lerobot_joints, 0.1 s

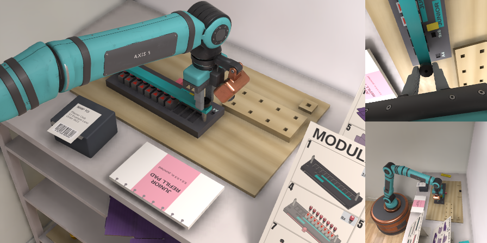R joints 18 15 86 0 79 79, 767 -235 923, 0 0 -100, 99 -12 0, 27. Camera -62 -721 1820, 59 39 -71, 55 -84 -1
{"j1.pos": 18.4, "j2.pos": 14.5, "j3.pos": 85.8, "j4.pos": 0.0, "j5.pos": 79.4, "j6.pos": 78.7, "grip.pos": 25}

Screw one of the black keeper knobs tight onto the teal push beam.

{"j1.pos": 18.5, "j2.pos": 14.5, "j3.pos": 85.7, "j4.pos": 0.0, "j5.pos": 79.5, "j6.pos": 112.1, "grip.pos": 23}
